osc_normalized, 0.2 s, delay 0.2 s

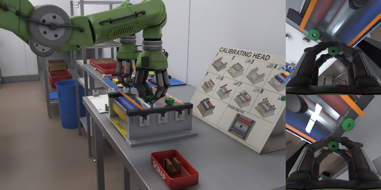R 455 -125 126, 0 0 -100, 60 -80 0, 1, tips 19 -8 145, 18 9 145, -18 8 145, -18 -7 145. L 457 95 126, 0 0 -100, -80 -60 0, 0, tips 19 8 145, 18 -8 145, -18 -8 145, -18 8 145. Base. Camera 98 -925 381, 36 89 -27, 93 -38 0

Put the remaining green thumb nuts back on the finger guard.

[0.000, 0.000, 0.000, 0.000, 0.000, 0.000, 0.99, -0.004, -0.019, 0.006, 0.000, 0.024, 0.012, 0.000, 0.031, 0.013, 0.000, -0.031, 0.013, 0.000, 0.000, 0.000, 0.000, 0.000, 0.000, 1.00, 0.000, 0.000, 0.000, 0.000, 0.003, 0.001, 0.000, -0.002, 0.008, 0.000, 0.000, 0.000, 0.000, 0.000, 0.000]
